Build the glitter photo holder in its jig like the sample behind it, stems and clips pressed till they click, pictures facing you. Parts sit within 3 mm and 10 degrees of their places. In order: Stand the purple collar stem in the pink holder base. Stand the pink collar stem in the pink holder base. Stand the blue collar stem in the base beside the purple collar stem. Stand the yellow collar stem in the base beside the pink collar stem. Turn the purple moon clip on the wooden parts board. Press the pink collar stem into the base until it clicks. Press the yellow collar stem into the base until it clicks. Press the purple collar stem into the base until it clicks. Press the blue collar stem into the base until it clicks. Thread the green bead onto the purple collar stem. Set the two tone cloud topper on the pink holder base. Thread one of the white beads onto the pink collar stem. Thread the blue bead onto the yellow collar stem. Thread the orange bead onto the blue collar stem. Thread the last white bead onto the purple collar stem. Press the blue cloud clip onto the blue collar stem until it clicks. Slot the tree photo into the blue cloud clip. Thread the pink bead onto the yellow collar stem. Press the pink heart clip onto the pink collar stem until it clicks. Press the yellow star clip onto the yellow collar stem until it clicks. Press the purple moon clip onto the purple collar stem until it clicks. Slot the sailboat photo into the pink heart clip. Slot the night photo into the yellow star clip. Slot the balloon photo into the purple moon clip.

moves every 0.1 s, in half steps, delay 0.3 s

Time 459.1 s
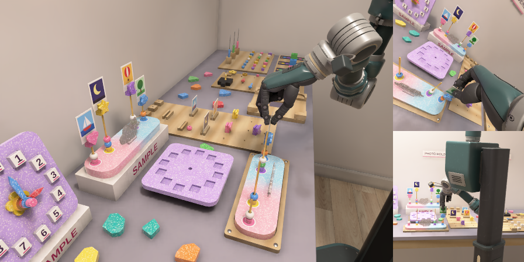C531 R541573384491600502406491534000t515540625i524552626m507552626r490543556l478542551e611572430

Ri500501500m500501500
Rt500498500i500502500m500502500
Ri500503500m500503500
Rt500498500i500503500m500503500
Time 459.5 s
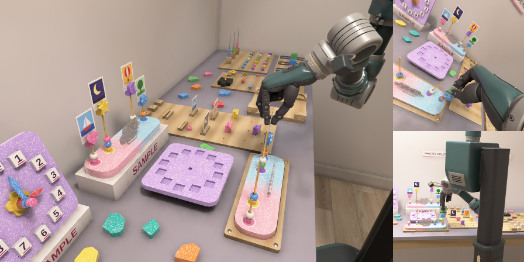C531 R541573384491600502406491534000t515539625i524552626m507552626r490543556l478542551e611572430

Rt500494500i500507500m500507500r500499504l501498502
Rt500495500l500499503
Rr500498507l501498506
Ri500501499m500501499l500499504
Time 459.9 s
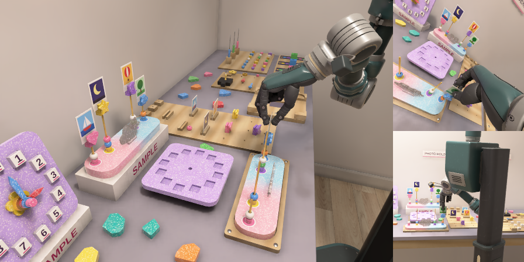C531 R541573384491600502406491534004t515537625i524555626m507556626r490543556l478542551e611572430

Rr499501503
Rr500500502l500500502
Rr500500502
hold
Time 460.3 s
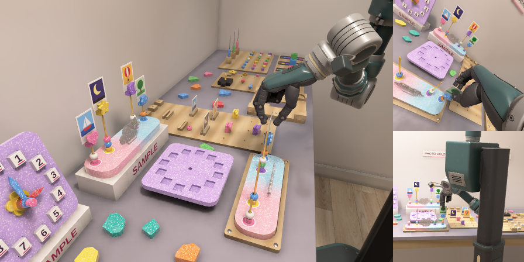C531 R541573384491600502406491534013t515532625i524560625m507561625r490541563l478540557e611572430

Rr500499501l500500501
Rr500499501
hold
R502496498t500495499i500505500m500505500
R502488498l501499501
R502474498t500496500
R504460497
R497458505500494500500
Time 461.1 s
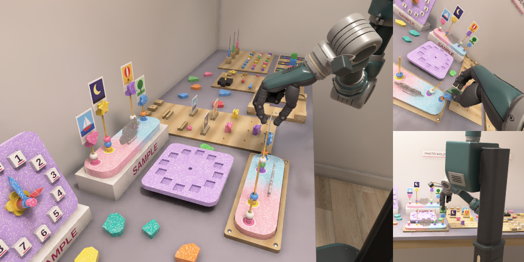C531 R541573384491600502406491534015t515531625i524561625m507562625r490540566l478540559e611572430

R486466513500482498500
R474482523498472498500
R468496528498466500500e486488561
R467508530500462500500
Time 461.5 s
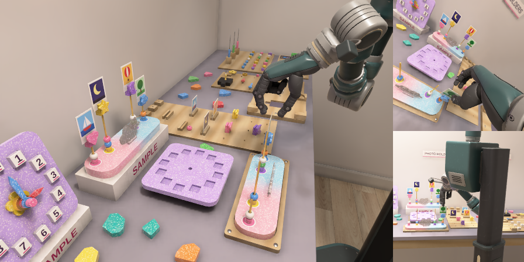C531 R541566384491600501406491533023t515527625i524565625m507566625r490540566l479539560e607573427

R465512531500462500500
R465514531498462498500
R466516528498462498500
R466518528498462498500
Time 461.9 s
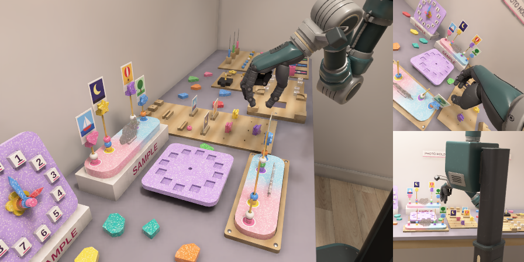C531 R534565390492600499401492510023t515527625i524565625m507566625r490540566l479539560e604570438

R467520530498464498500
R465518531498464498500
R464520529500462500500
R466520528500462500500
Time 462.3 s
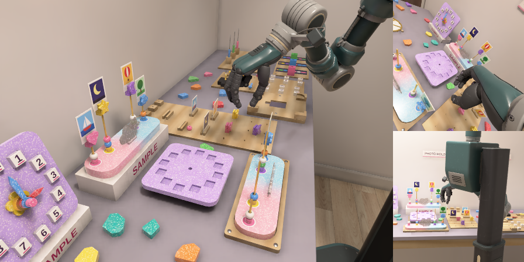C531 R526568396495600496402494483023t515527625i524565625m507566625r490540566l479539560e603566452

R466522528500462498500
R466522528498464498500
R464522529498464498500
R465522531500462498500
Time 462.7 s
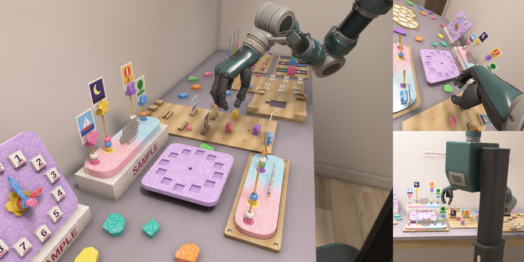C531 R519573403497600494410495457023t515527625i524565625m507566625r490540566l479539560e601559464

R467524530500462498500
R466524528500464498500
R466524528500464500500
R464524529502462500500
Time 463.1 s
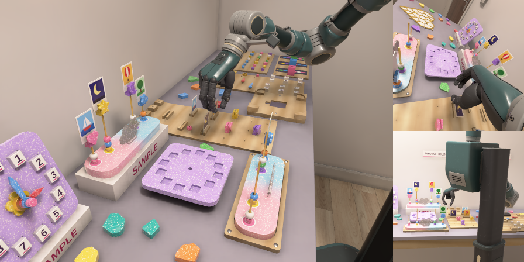C531 R511578409500600493425496434023t515527625i524565625m507566625r490540566l479539560e595551472

R466526528502462498500
R466526528502464498500
R466526528502464500500
R472524525500466500500
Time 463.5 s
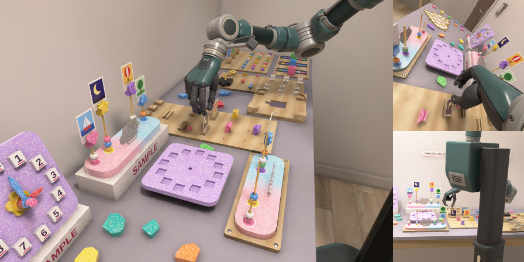C531 R503584416503600494445497416023t515527625i524565625m507566625r490540566l479539560e586547473

R477522520500472500500
R482518515502478500500
R488512510502484500500
R493510507500490500500
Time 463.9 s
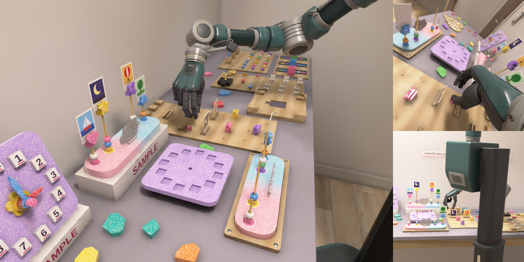C531 R496589422506600495469497405023t515527625i524565625m507566625r490540566l479539560e576545470

R497508505500492500500
R498506502
hold
hold
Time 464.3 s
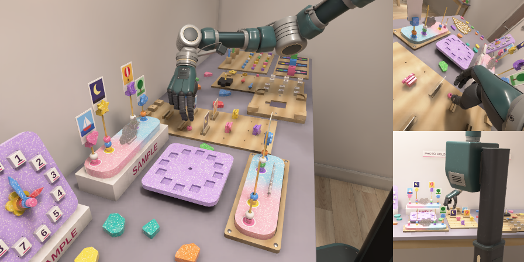C531 R493593424507600496480498402023t515527625i524565625m507566625r490540566l479539560e570544466

hold
hold
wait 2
R504512501502500500500
R504528501
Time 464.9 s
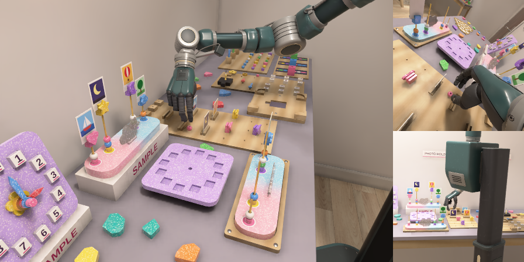C531 R492594425507600497483498401023t515527625i524565625m507566625r490540566l479539560e569544466

R504538501
R502538500
R502528500
R502516498
R502506500
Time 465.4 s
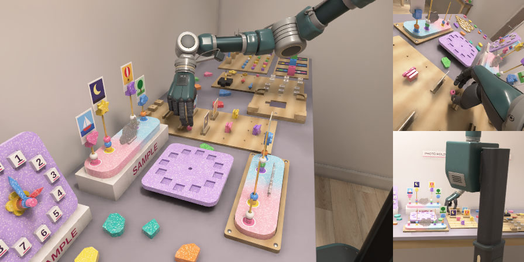C531 R492599425507600497483499401023t515527625i524565625m507566625r490540566l479539560e570545464

hold
hold
hold
hold
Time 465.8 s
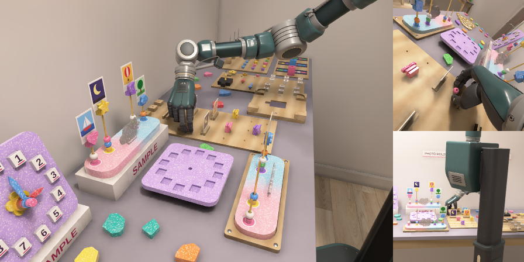C531 R492603425507600497483499401023t515527625i524565625m507566625r490540566l479539560e569546463

Rt500506500i500496501m500496501
hold
Rt500506500i499495500m500495500
Rt500505500i499493500m500494500
Rt500505500i500493500m500494500
Rt500501500i500499500m500494500
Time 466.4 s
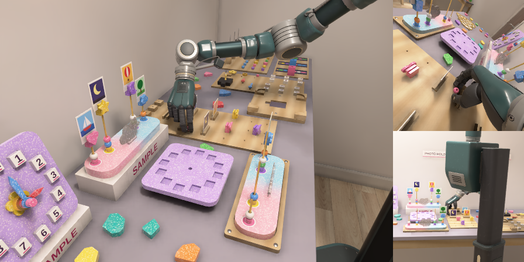C531 R492603425507600497483499401016t515532625i524563626m507563626r490540566l479539560e569546463

Rt501506498i499497499m499499499l500500499
Rt501511497i499496498m499498498r500500497l500500498
Rt501512496i499495498l501500497
Ri499494498m500495498r500500497
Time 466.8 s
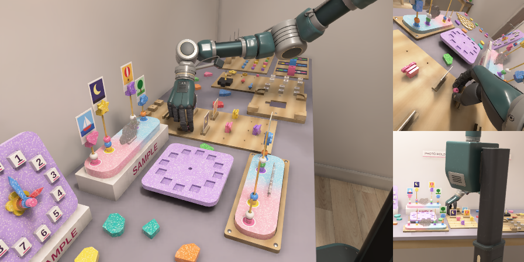C531 R492603425507600497483499401010t515533625i524558627m507558626r490540566l479539560e569546463

Rr500500497l501501497
Rr500500497
Rr500500497l500500498
Ri499494498r500500497l500500498
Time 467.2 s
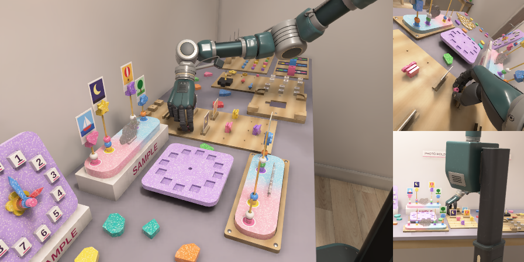C531 R492603426507600497483499401008t515536624i524558626m506559625r490540563l479539557e569546463

hold
R502496498t500510497r500501498l500501498
R502490498
R502482500
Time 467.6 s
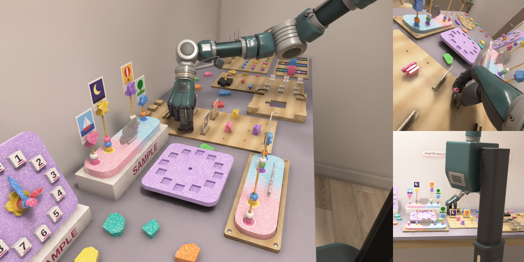C531 R492603425507600497483499401007t515535624i524558626m506558625r490540560l479539554e569546463

R504472499r499501499l500501499
R510464486500502500500
R521460458500506500500
R533458431500508500500r500501499l500501499
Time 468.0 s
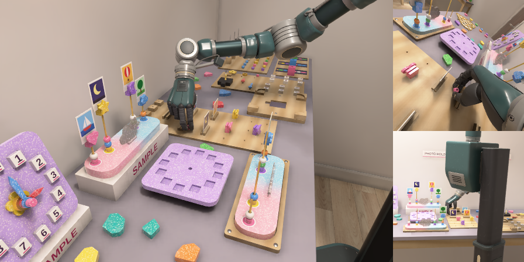C531 R492602425507600498483499401007t515535624i524558626m506558625r491540558l479540552e569545463

R540458414500510500500
R542460405500512500500
R544462403500512500500
R546462403498512500500
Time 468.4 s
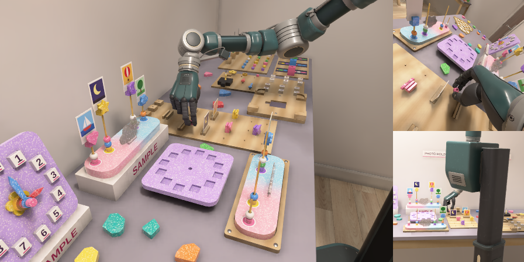C531 R496594418507600497479499402007t515535624i524558626m506558625r490541557l478541551e572546465

R546462403498512500500
R546464403498512498500
R544464403498514498500
R544466403498514500500
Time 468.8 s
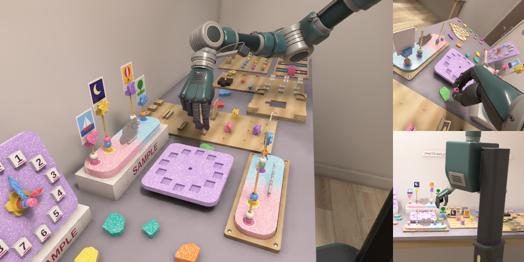C531 R504586398507600497471499404007t515535624i524558626m506558625r490542556l478542551e575549464

R546466403500512500500e493526446
R546466403500512500500
R544468403498512500500
R541472412498510500500
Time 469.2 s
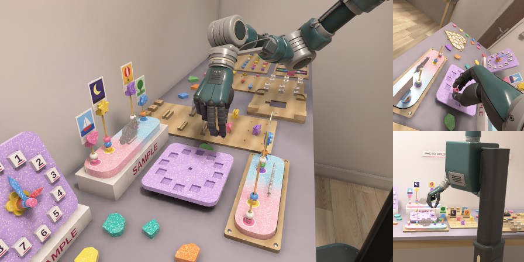C531 R512579381507600495463498407007t515535624i524558626m506558625r490542556l478542551e575554457

R534478427500510500500
R526486443500508500500
R521490456500506502500
R517494469
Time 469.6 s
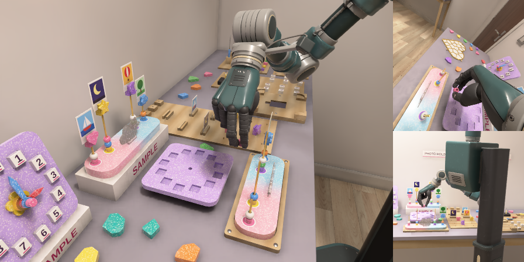C531 R522571358506600494455497411007t515535624i524558626m506558625r490542556l478542551e572558444

R512498478500502500500
R510502486
hold
R504500497
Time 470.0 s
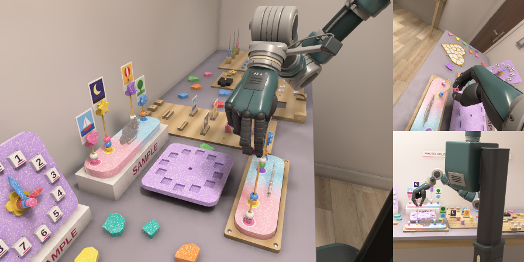C531 R526569349505600494451497413007t515535624i524558626m506558625r490542556l478542551e571560436

hold
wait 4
R504504497
R506508497
R506510497
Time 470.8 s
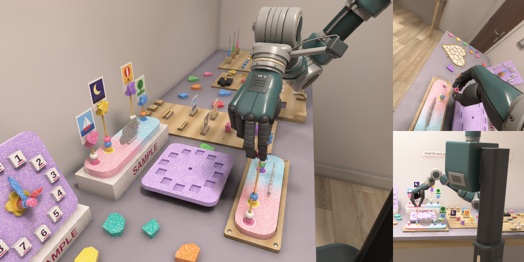C531 R527569347506600494450498413007t515535624i524558626m506558625r490542556l478542551e571560434

R504508499
R504506499
R502504500
R502504498
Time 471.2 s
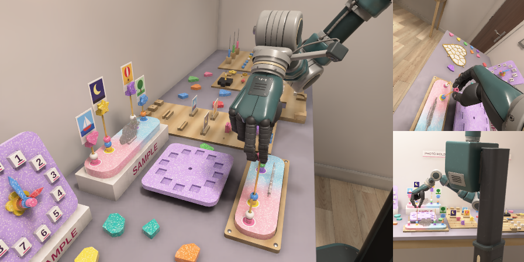C531 R528571347506600494450498413007t515535624i524558626m506558625r490542556l478542551e572561435

R502504498
hold
Rt500509498i498493498r500501499
R504500499
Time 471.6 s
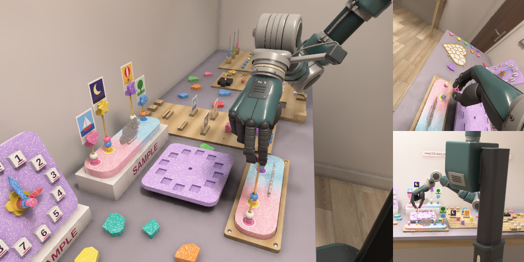C531 R528572347506600494450498413007t515535624i524558626m506558625r490542556l478542551e573561435

hold
hold
hold
R502518500
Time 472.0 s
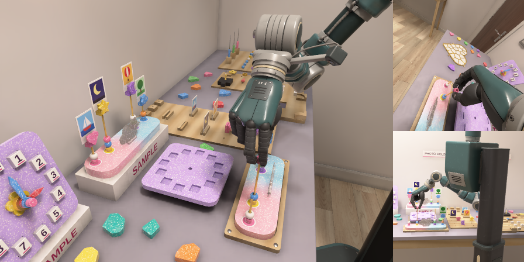C531 R528572347506600494450498413008t515535625i524557626m506558625r490543556l478542551e573561435

R502536500
R502552500
R502558500
R502560500
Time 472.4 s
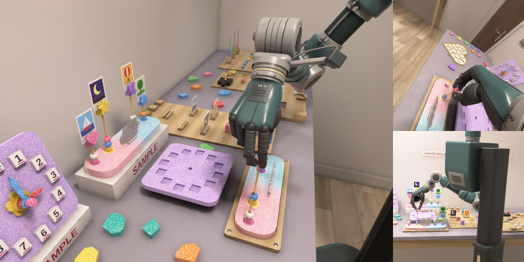C531 R528575347506600494450498413007t515535625i524557626m506558625r490543556l478542551e574561435

R502558500
R502544500
R502528500
R502512500
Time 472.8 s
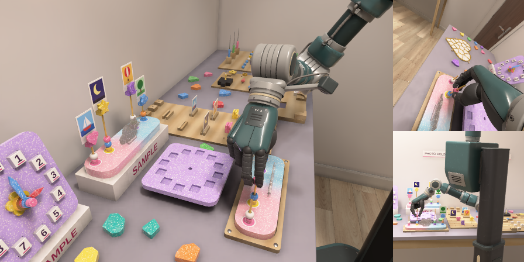C531 R528587346506600494450498413007t515535625i524557626m506558625r490543556l478542551e578563437

hold
hold
R502498500t500505499i499497499m500498499
R502496500t500499500i500499500m500499500
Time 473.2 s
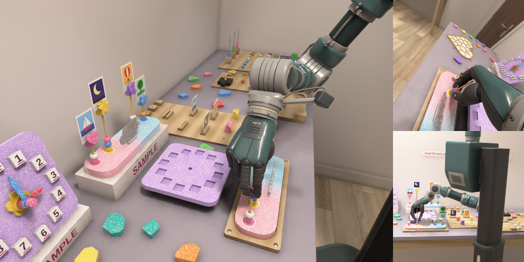C531 R528592346506600494450497413007t515535625i524557626m506558625r490543556l478542551e580564437

R502494500i500501500m500501500
R502492500t500498500i500501500m500502500
R502490498t500498500i500502500m500502500
R502484498t500497500i499502500m500503500
R502466498t500493500i499508499m500508500r500499504l500498503
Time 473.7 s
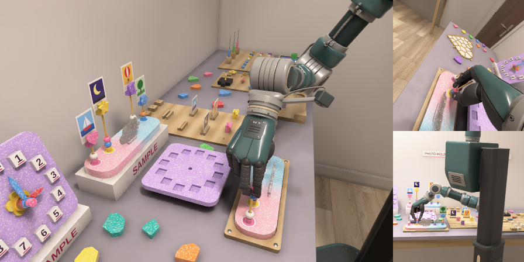C531 R528591347506600494450498413010t515534625i524559627m506559626r490543556l478542551e580564438

R502446500t500493499i500509499l500499503e486496492
R504424497i500506499r500498507l501498506
R504410497r500499504l500500504
R502408498l500500503
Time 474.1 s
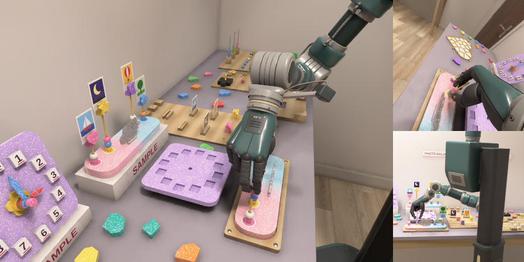C531 R528587347506600494450498413018t515530625i523562626m506563626r490542556l478541551e579564437

R503422504500502500500r500500502l500500502
R502454522500512502500
R500488547502524502500r500500502
R499510565503532504500r500500502l501500501
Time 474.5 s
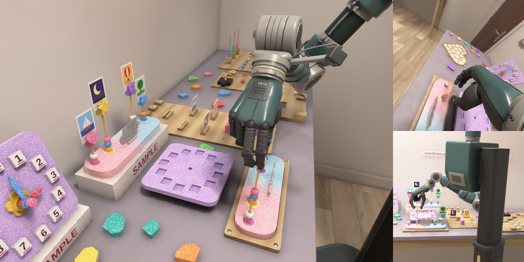C531 R528570347506600494450497413028t515525624i523568625m506568626r490541562l478540557e573561434

R499518573503536504500
R499522573503538504500l500499501
R498522571505538505500l500499501
R498522571505538505500
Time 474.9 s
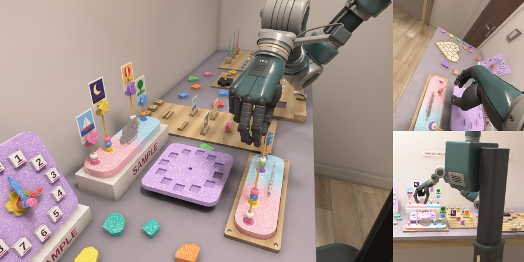C531 R527565355503600494438497422028t515525624i523568625m506568626r490540565l478540558e574561439

R498524571507538503500
R498524571507536503500
R496524572507536503500
R496526572505538503500
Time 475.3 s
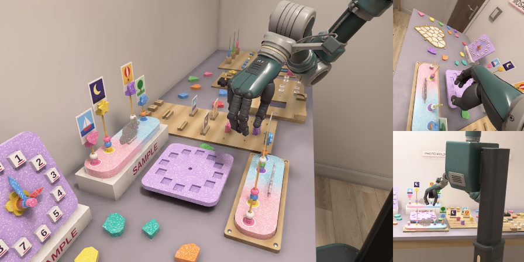C531 R526570369499600495421497439028t515525624i523568625m506568626r490540566l478539560e585562449

R498526571507538503500
R498526571507538503500
R496526572506538501500
R496528572506538501500
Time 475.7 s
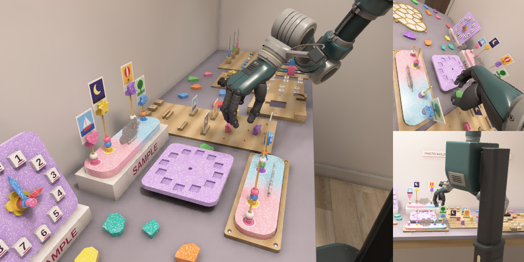C531 R525576387497600500406497466028t515525624i523568625m506568626r490540566l479539560e595562456

R496528572506536501500
R496528570506536501500
R496526568506536501500
R498524557506530501500
